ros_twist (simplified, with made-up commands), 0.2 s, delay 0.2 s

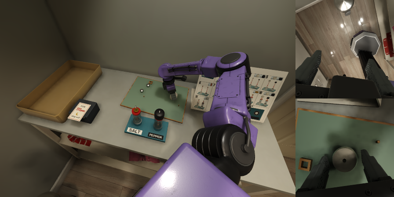R 414 -579 40, -23 -25 -94, -75 66 0, 65. L 364 434 458, 0 0 -100, 0 -100 0, 94. Base. Head -43 50. Camera 107 -53 681, 47 -45 -76, -69 -73 0

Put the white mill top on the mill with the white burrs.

right_twist: {linear: {x: 0.001, y: 0.000, z: -0.004}, angular: {x: 0.00, y: 0.01, z: 0.00}}
right_gripper: {position: 0.039}
left_twist: {linear: {x: 0.000, y: 0.000, z: 0.000}, angular: {x: 0.00, y: 0.00, z: 0.00}}
left_gripper: {position: 0.094}
cmd_vel: {linear: {x: 0.000, y: 0.000}, angular: {z: 0.00}}
head: {pan: 0.00, tilt: 0.00}
